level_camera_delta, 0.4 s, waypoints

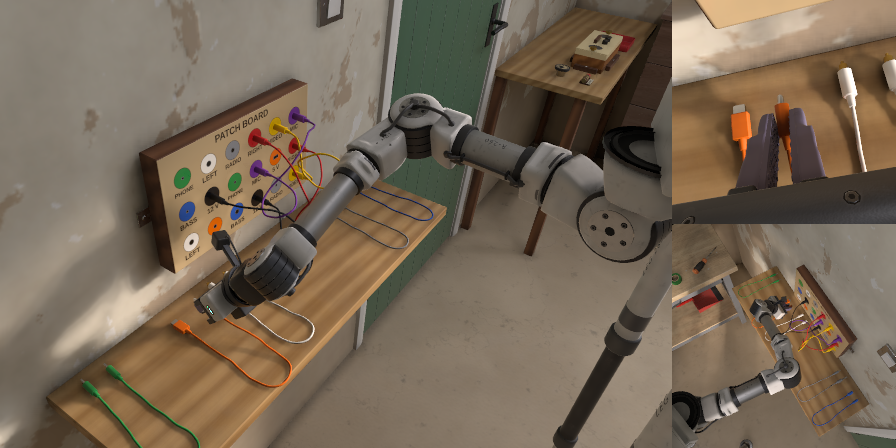R -197 725 705, -58 71 40, 56 -1 83, 11. Base. Camera 1608, 3 61 80, 100 -5 0

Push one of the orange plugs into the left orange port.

R527424506500501500489 B500500500
